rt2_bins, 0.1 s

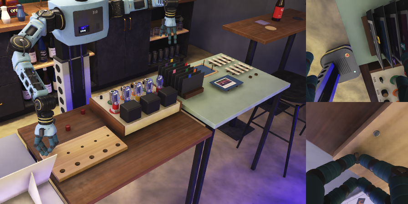R 537 -537 41, 18 -21 -96, 76 65 0, 2, tips 19 -8 131, 19 10 131, -19 7 130, -19 -6 131. L 372 399 305, 0 0 -100, 93 -37 0, 112, tips 19 66 131, 19 -66 131, -19 -66 131, -19 66 131. Base. Camera 1516 -935 952, -57 62 -54, 71 71 7

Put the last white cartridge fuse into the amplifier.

0 128 128 132 128 128 128 255 128 128 128 128 128 128 128 128 128 128 129 128 128 128 128 128 128 128 0 128 128 128 128 128 128 128 128 128 128 128 128 128 128 128
